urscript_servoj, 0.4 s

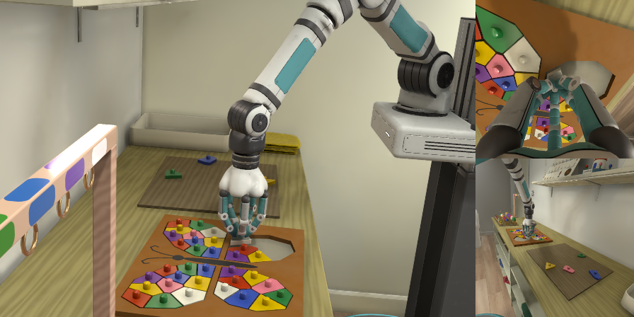R joints -39 49 91 0 40 -96, 512 368 808, 0 0 -100, -71 71 0, 8, tips 0 -12 147, 11 -3 146, 7 10 147, -8 10 147, -11 -4 147. Torso joints 677. Base. Camera 493 1521 1313, 3 -96 -28, -100 -5 7
servoj([-0.6815, 0.8527, 1.5926, -0.0003, 0.6962, -1.6733])
rq_move(242)
set_thumb([0.000, -0.012, 0.147])
set_index([0.011, -0.003, 0.146])
set_middle([0.007, 0.010, 0.147])
set_ring([-0.008, 0.010, 0.147])
set_little([-0.011, -0.004, 0.147])
set_torso([0.677])
set_base([0.000, 0.000, 0.0000])

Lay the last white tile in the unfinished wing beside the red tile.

servoj([-0.6792, 0.8745, 1.5828, 0.0078, 0.6857, -1.6905])
rq_move(255)
set_thumb([0.000, 0.002, 0.139])
set_index([-0.006, 0.002, 0.135])
set_middle([-0.006, -0.006, 0.134])
set_ring([0.003, -0.006, 0.136])
set_little([0.008, 0.003, 0.134])
